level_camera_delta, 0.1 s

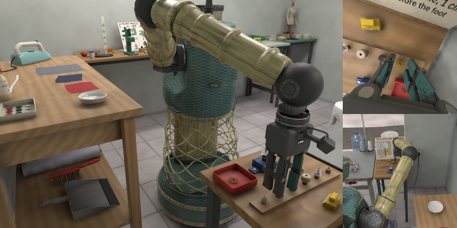R 247 370 488, 0 100 0, -88 0 -48, 33. Base. Camera 420, 0 38 93, 100 1 0

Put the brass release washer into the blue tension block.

R500513500500500500500 B500500500
